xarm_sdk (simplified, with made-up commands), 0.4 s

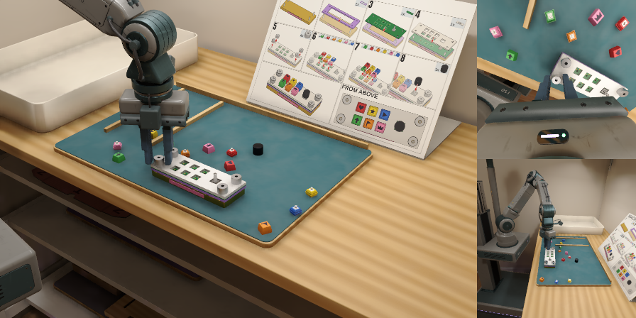R 407 -160 832, 0 0 -100, 67 -74 0, 24. Camera -167 -991 1428, 58 63 -52, 73 -68 0
arm.set_servo_cartesian([407.2, -160.5, 832.4, 180.0, 0.1, 41.9])
arm.set_gripper_position(185)

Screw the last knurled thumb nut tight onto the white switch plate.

arm.set_servo_cartesian([407.5, -160.5, 831.9, 180.0, 0.1, 99.3])
